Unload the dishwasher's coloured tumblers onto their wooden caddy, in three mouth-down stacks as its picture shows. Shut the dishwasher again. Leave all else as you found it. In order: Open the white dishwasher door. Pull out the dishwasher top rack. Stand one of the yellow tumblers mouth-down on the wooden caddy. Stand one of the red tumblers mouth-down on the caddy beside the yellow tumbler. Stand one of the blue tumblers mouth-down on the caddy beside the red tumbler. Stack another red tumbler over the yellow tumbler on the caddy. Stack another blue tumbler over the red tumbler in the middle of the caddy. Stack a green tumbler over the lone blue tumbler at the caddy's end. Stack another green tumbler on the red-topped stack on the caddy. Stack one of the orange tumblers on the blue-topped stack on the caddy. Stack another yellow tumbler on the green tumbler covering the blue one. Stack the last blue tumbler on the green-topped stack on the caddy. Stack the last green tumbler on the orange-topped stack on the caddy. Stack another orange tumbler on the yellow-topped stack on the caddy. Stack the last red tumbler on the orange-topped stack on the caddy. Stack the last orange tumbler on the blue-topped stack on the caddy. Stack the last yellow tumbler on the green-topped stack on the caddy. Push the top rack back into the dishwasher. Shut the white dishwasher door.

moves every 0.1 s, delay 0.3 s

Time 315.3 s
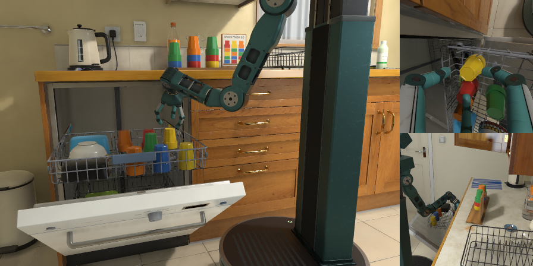C511 R466552581486592536482534408070t500457652i537521652m462522652e528522517

R500500500t500503500i498499500m502499500
R500506500t500505500i496498500m504498500
R500514500t500505500
R500519500t500505500i496498500m504497500
R500521500t500505500i496498500m504497500
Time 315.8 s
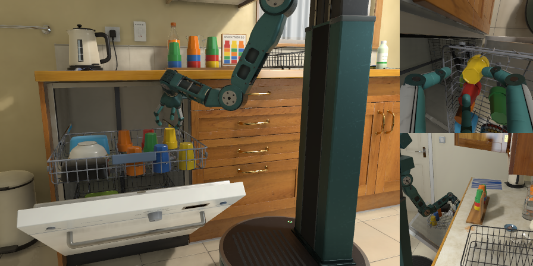C511 R465553582486592536482534408069t500457652i537521652m462522652e528521518

R500518499t500505500i496498500m504497500
R500513499t500505500i496498500m504497500
R500507500t500505500i496498500m504497500
Rt500505500i496498500m504498500
Rt500502499i498499499m502499499
